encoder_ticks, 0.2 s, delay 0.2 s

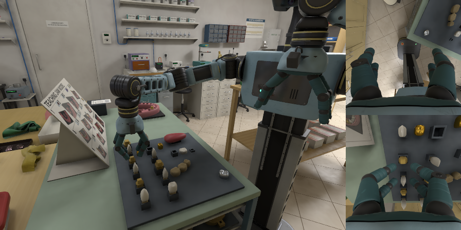R joints 77 28 -65 53 -111 98 43, 615 -260 83, 0 0 -100, -93 37 0, 27, tips 18 -21 131, 19 22 131, -19 21 131, -19 -21 131. L joints 98 34 -66 106 -74 115 -13, 398 106 280, 0 0 -100, 0 -100 0, 112, tips 19 66 131, 19 -66 131, -19 -66 131, -19 66 131. Torso joints 711. Base. Camera 868 197 418, -64 -67 -37, -72 69 0
2925,2367,1312,2650,786,3162,2536,27,18,-21,131,19,22,131,-19,21,131,-19,-21,131,3167,2430,1298,3255,1203,3358,1906,112,19,66,131,19,-66,131,-19,-66,131,-19,66,131,711,0,0,2048

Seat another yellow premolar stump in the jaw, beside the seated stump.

2911,2364,1308,2642,782,3143,2532,27,18,-21,131,19,22,131,-19,21,131,-19,-21,131,3167,2430,1298,3255,1203,3358,1905,112,19,66,131,19,-66,131,-19,-66,131,-19,66,131,711,0,0,2048
